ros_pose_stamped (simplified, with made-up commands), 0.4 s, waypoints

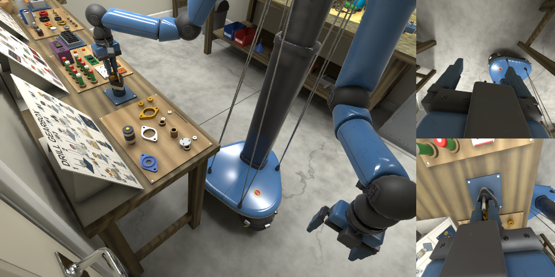R 379 -569 912, 0 0 -100, -98 18 0, 15. L 476 404 924, 0 0 -100, 0 -100 0, 94. Base. Camera 832 242 1484, -56 -36 -75, -61 79 7
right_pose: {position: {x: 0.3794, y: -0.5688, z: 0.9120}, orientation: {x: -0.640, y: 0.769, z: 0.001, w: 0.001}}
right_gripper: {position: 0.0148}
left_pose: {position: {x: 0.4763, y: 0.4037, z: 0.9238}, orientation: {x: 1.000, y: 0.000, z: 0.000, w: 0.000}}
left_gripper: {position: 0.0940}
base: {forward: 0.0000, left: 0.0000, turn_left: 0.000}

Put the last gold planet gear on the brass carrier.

right_pose: {position: {x: 0.3794, y: -0.5686, z: 0.9108}, orientation: {x: -0.636, y: 0.771, z: 0.000, w: 0.001}}
right_gripper: {position: 0.0298}
left_pose: {position: {x: 0.4765, y: 0.4036, z: 0.9237}, orientation: {x: 1.000, y: 0.000, z: 0.000, w: 0.000}}
